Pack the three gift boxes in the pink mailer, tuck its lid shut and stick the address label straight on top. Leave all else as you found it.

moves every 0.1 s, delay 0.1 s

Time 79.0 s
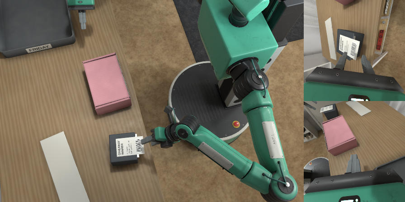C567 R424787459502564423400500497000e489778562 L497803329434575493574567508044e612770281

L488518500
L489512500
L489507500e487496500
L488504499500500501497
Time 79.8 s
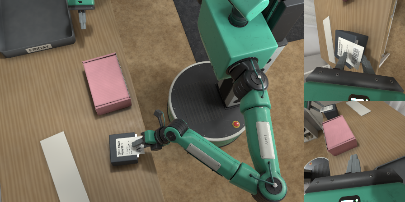C567 R424787459502564423400500497000e489778562 L489808328433574493574567509041e604768281

L501486500
L499489500500500500470
L500493500
hold
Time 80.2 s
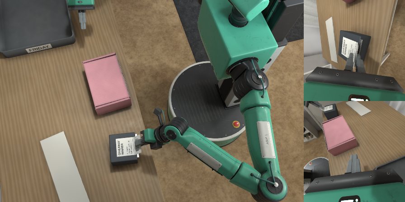C567 R424787459502564423400500497000e489778562 L489804328434575493574567509000e604767281

hold
hold
hold
hold
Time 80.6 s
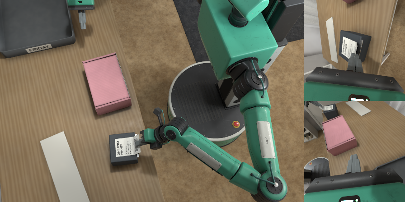C567 R424788459502564423400500497000e489778562 L489804328433574493574567509000e604767281

L499490500
L496480500
L496474500
L498471500499500502500
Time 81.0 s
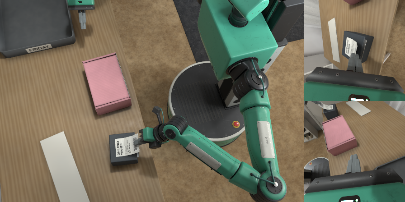C567 R424787459502564423400500497000e489778562 L487797328433574493574567509000e602766281

L502464502499499504500
L504459508500499505500e497490501
L496469523499498505500e481483502
L485483538499497505500
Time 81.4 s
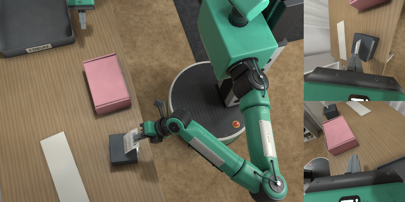C567 R425787459502564423400500497000e489778562 L487782332429570491569572509000e599761282

L478494546499497503500
L476498548500496503500
L477500548500496503500e440480519
R502498499 L478500548499496503500
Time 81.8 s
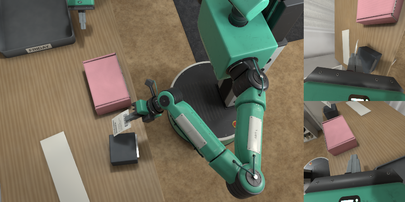C567 R424788459502564423400500497000e489778562 L476781352426566486565575512000e575753287

R504500492 L477500547499496503500
R506502482 L477501547500496502500
R509504470 L477501547500497502500e446487535
R511505462 L477500546500497503500e450488538
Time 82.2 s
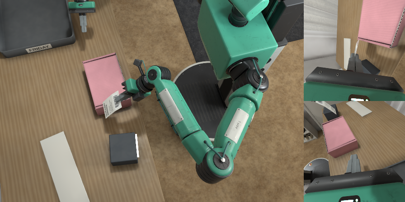C567 R426789451503564423400500497000e487778559 L466782372425564481562577515000e550746300

R513506457500501500500 L478499546499496503500e451491542
R514505456 L478499546499496503500e454493544
R514505457 L478500545500496503500e459495545
R512505462 L480500541500497503500
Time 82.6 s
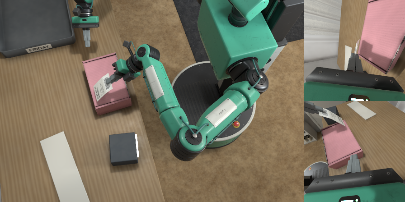C567 R431792433502564424400500498000e481779550 L455782392424560476558580518000e530742319

R509504471 L485500532500498502500
R507502480 L490499522500498501500
R505500489 L496499511500499501500
hold
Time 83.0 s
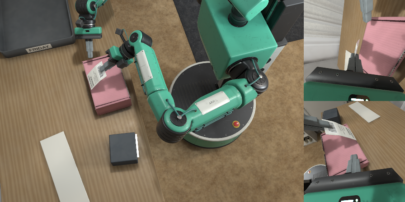C567 R434793424502564423400500498000e479779544 L450782403424559473556581520000e522742330

hold
hold
hold
L501499500
L502503500
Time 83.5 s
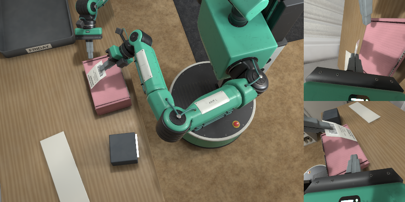C567 R434793424502564423400500498000e479779544 L450782403424559473556581520000e522742329

L504512501
L508518502
L512519503
R503500494 L513517503
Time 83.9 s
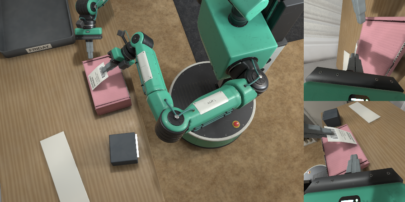C567 R434793424502564423400500498000e479779544 L453789404424559473555581520000e521745330

R506503485 L513516504
R509506477 L512516503
R511508472 L511516503
R512508469 L510515502
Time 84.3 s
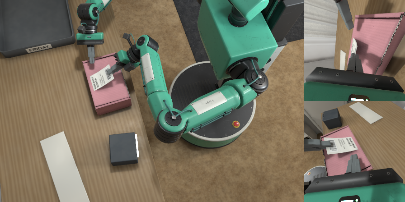C567 R437796415502564423400500498000e476780539 L457796405424559473555581520000e519749330

R512508468e492499479 L508514502
R511508471 L507513502
R508509478 L506512502
R506510486 L504509501
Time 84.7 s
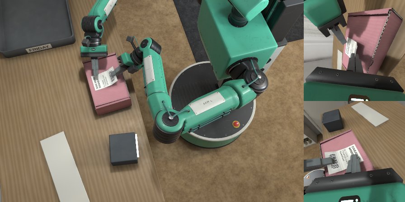C567 R441800403502565424400500498000e473780531 L460802406424559473555581520000e518752331

R504511493
R502511497 L502500500
R501511499
R501512499
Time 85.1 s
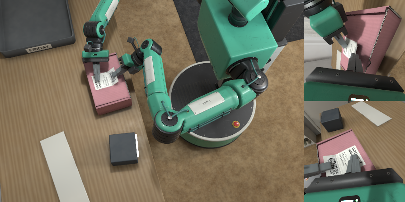C567 R442803401502564423400500498000e473782530 L460803406423558473555581520000e518752331

R501512500
R501512500
hold
hold
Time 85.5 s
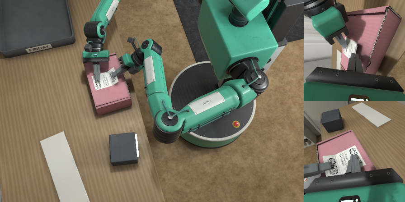C567 R442803401501563422400500498000e473782530 L460803406423558473555581520000e518753331

L500496499500500499512
L498494499500500499516
L498494499
L501496500e501495500
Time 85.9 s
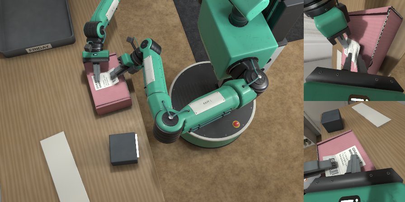C567 R442803401501563422400500498000e473782530 L460802406424559473556581519016e518752331

L508494502
L516490505
L520487505
L521486502500501500512
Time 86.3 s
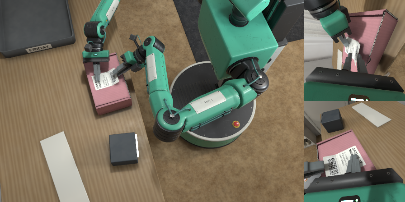C567 R442803401501563422400500498000e473782530 L465798408424559473556581519016e519749332

L519485492500504500500
R501511500 L517484481500507500525
R501503499 L515483469500510500500
R502496500 L513482461500512500519
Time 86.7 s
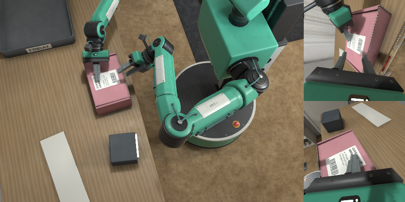C567 R442803401502563422400500498000e473782530 L473792401421559481557581514047e528746320

R510491502 L512481457500513500500
R519489505 L513481457500513500519e562505446
R523496508 L514480457500513500500e567508451
R521505508 L513481458500513500517e569512457
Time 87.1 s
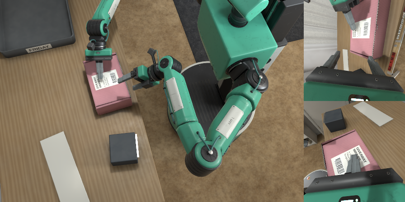C567 R448801403502564424400500498000e474780533 L478784382419559497559581502085e554747297

R512511505 L511483460500512500500e565515466
R504512502 L510484463500511501508e560516474
R501508500 L509487471500509501500e547513483
R501506500 L506491480500506500500
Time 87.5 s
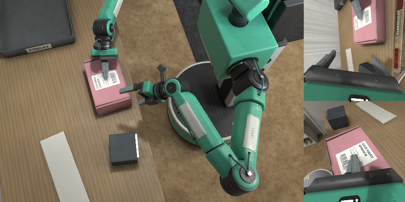C567 R451804404502564423400500498000e475781535 L483777367419558510558581493110e580753285

R500500501 L502496491
R501494501
R509490503 L500499501500500500500
R518490506
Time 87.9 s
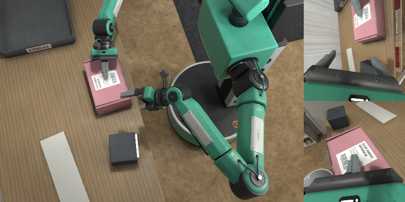C567 R452802404502564424400501498000e475780536 L483777364420559512558581491110e584755284

R522497508
R520505508
R512511505
R505513502
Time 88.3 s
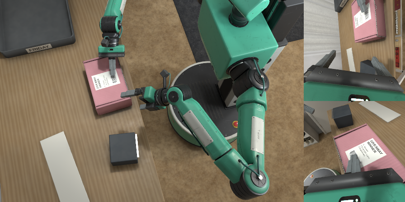C567 R460803407502565424400500498000e477780540 L483776364420559512558581491110e584754284

R501508501
hold
R500506500
hold
hold
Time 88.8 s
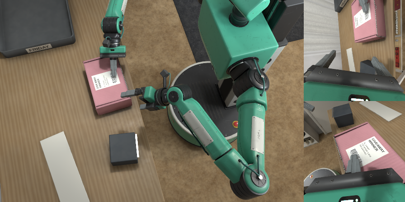C567 R460804407502564423400500498000e477781540 L483776364420559512558581491110e584754284

R501506501501500500500
hold
R500506500
hold
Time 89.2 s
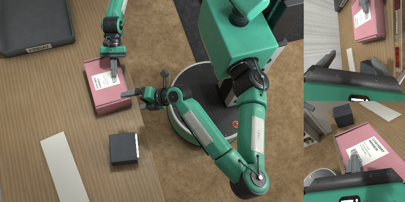C567 R460804407501563423400500498000e477781540 L483776364420559512558581491110e584754284

L500500501
hold
L500500501
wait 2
R500495501
R500484504501500500517
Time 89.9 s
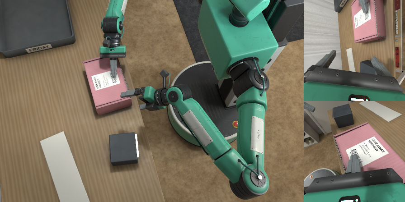C567 R460804407502564423400500498000e477781540 L483777364420559512558581491110e584755284

R500472512501503500500e502483507
R500469524501506500540e508479519
R499472537500509500528
R498477547499512500534
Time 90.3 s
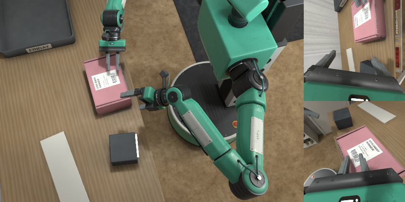C567 R459793414497564424400500504045e481773549 L483776364420559512558581491110e584754284

R498482552500513500500
R497481552500513500532
R498481550500513500500
R498483547500512500516
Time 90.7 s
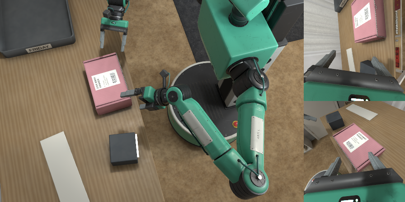C567 R458785436482564425403500523098e493771567 L483777364420559512558581491110e584754284

R499486537500509500500
R499490525501506500500
R500495512
hold
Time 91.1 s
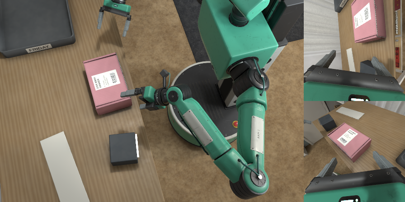C567 R457780451473564428406500535110e501769575 L483777364420559512558581491110e584754284

R501500500500500500500
hold
hold
hold
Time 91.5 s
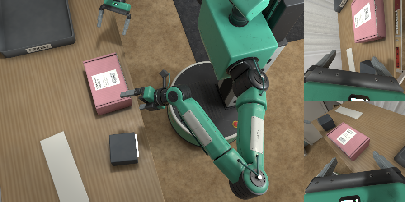C567 R457780451473564428406500535110e501769575 L483777364420559512558581491110e584754284

hold
hold
hold
hold
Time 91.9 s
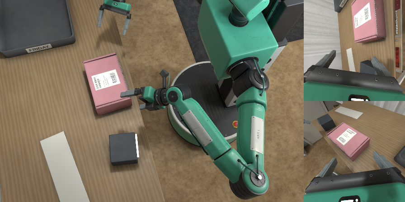C567 R457780451473564428406500535110e501769575 L483777364420559512558581491110e584754284

done
